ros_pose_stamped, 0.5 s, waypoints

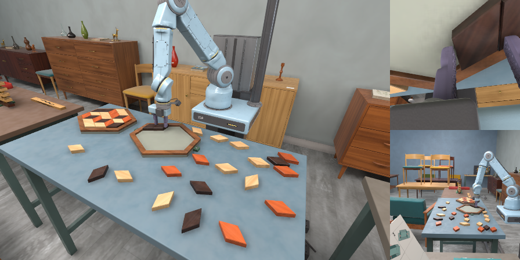R 386 -142 41, 0 0 -100, 0 -100 0, 47. Base. Camera 1046 361 469, -78 -40 -49, -47 88 2
pose: {position: {x: 0.3864, y: -0.1416, z: 0.0409}, orientation: {x: 1.000, y: 0.002, z: 0.000, w: 0.002}}
gripper: {position: 0.0465}
base: {forward: 0.0000, left: 0.0000, turn_left: 0.000}

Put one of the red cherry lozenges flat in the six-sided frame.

pose: {position: {x: 0.3642, y: 0.0197, z: 0.0574}, orientation: {x: 0.963, y: 0.270, z: -0.002, w: 0.000}}
gripper: {position: 0.0495}
